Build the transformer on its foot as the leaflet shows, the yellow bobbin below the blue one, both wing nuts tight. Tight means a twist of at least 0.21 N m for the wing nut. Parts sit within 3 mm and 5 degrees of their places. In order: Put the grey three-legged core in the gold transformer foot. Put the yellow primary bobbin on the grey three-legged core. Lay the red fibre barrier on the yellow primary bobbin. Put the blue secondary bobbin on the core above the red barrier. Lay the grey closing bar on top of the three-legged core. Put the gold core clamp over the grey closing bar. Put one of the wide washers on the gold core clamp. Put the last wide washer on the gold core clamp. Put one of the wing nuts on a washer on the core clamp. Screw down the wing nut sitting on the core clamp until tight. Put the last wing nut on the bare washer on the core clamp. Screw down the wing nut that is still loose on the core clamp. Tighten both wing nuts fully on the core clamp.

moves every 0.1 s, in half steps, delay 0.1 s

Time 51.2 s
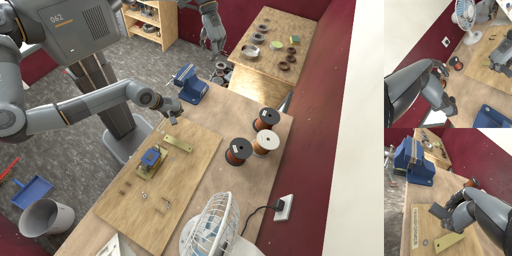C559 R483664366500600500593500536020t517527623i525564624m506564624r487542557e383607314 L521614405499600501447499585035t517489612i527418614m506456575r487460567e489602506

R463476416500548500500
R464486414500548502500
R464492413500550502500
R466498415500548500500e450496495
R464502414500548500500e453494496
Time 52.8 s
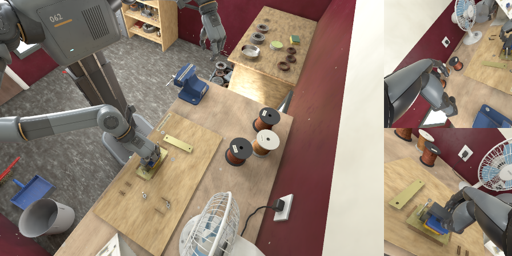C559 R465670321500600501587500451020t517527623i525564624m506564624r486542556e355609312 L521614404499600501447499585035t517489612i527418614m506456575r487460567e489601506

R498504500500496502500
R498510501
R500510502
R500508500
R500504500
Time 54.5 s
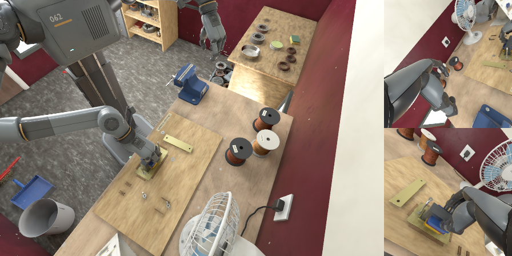C559 R464671321499600500589501453030t517522624i526569625m506569625r487542557e355610312 L521614404499600501447499585035t517489612i527418614m506456575r487460567e489601506

R520460518500466500500r500499506
R532468527502446500500r500499505
R541480535502430500500
R544490536500426500500r500500502
R548494539500424500500
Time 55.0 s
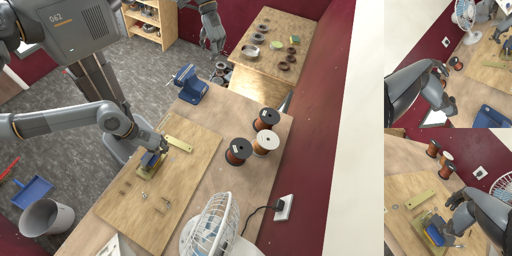C559 R471663327499600500600501490050t517513624i527580625m506580625r487540566e359602309 L521614404499600501447499585035t517489612i527418614m506456575r487460567e489601506

R546498537502424500500
R546502537502422499500
R546508539500422498500
R546514539500424500500
R544526536500428500500
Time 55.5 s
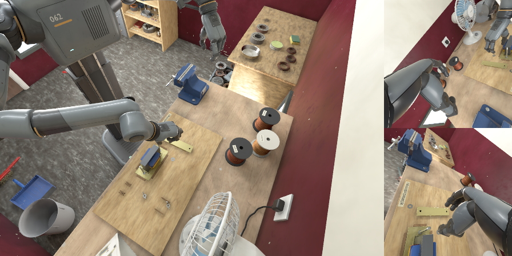C559 R483663337499600500581501558050t517513624i527580625m506580625r487540567e379597310 L521614404499600501447499585035t517489612i527418614m506456575r487460567e489601506

R539540533502434499500
R525556525500454498500
R512562511500478500500
R501552502500492500500
R498534500498498500500
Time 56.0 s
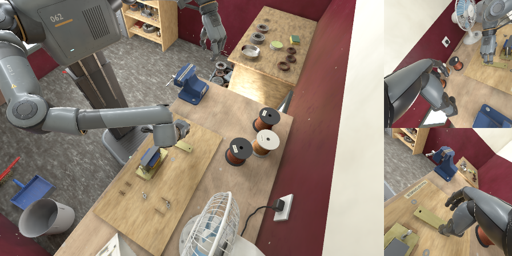C559 R492675344500600501544499590050t517513624i527580625m506580625r487540567e399606322 L521615405499600501447499585035t517489612i527418614m506456575r487460567e489601506

R499518498
R500504500
hold
hold
hold
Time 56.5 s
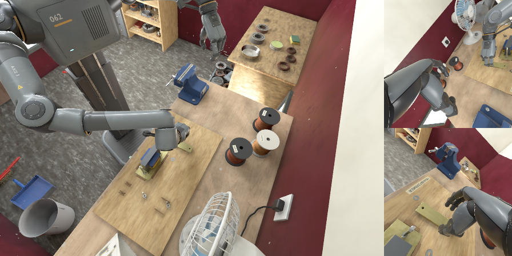C559 R492680344500600500543500590050t517513624i527580625m506580625r487540567e400608323 L521614404499600501447499585035t517489612i527418614m506456575r487460567e489601506

hold
R500504500t500503500i500499500m500498500
R500510502t500507500i500497500m500496499r500500499
R500520502t500503500i500499500m500498500r500499500
R500528500t500499500m500501500r500500501e506506508
R500534500m500502500r500500501
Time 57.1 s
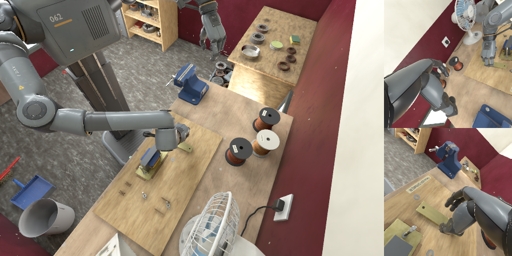C559 R492682345500600500543500590043t517518624i526578625m506577624r487540566e400609324 L521614404499600501447499585035t517489612i527418614m506456575r487460567e489601506

R500534500t500498500
R500530502
R500518500
R500508500
hold
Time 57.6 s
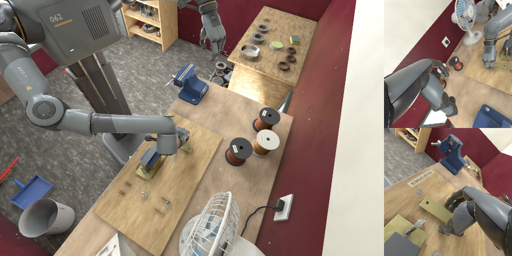C559 R492690345500600500543500590047t517515624i526579625m506579624r487540567e402612327 L521614404499600501447499585035t517489612i527418614m506456575r487460567e489602506

hold
Rt500505500i500495500m500495500
hold
Rt500505500m500495500
Rt500504500i499495500m500495500
Rt500504500i499495500m500495500
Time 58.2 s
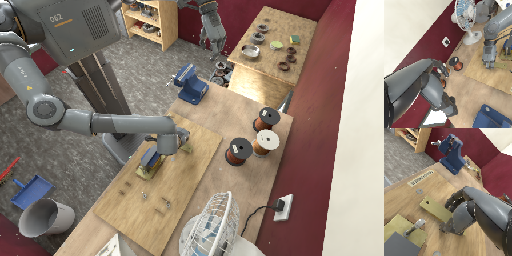C559 R492690345500600500543500590039t517519624i526575625m506574624r487540567e402612327 L521614404499600501447499585035t517489612i527418614m506456575r487460567e489602506

Rt500504500i499494500m500495500
Rt500505500i499494500m500499500 L500500500
Rt500500499i499494500m500501500
Rt501506499i500497499m500497499r500500499
R498500500t501515497i499493498m500492498r500500497
R498494500t502524494i499489497m500489496
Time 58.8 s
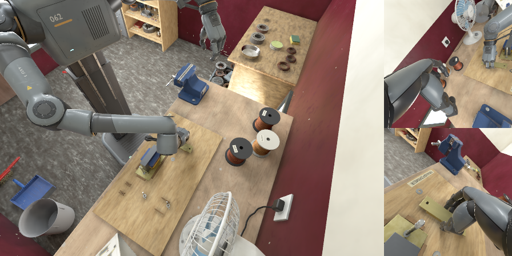C559 R492690345500600500543500590033t517521624i526570625m506571625r487540567e402612327 L521614405499600501447499585035t517489612i527418614m506456575r487460567e489602506

R500484500t502524493i499488497m500489496r500500497
R502472500t502525493i499487497m500488496r500500497
R500454500500502500500t503524493r500500497
R496430499500504500500r500500497
R490416491500518500500r500500497e464456456
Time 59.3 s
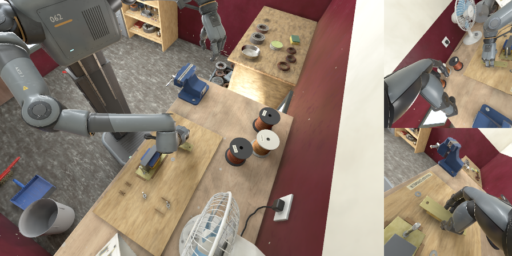C559 R492684344500600500544500590029t516523623i526569625m506569624r487540562e400609325 L521614404499600501447499585035t517489612i527418614m506456575r487460567e489602506

R478414482500536500500
R466428473502554500500i499487496r500501497
R457448464502566500500
R454470461500574500500
R454482463500578500500r500501499
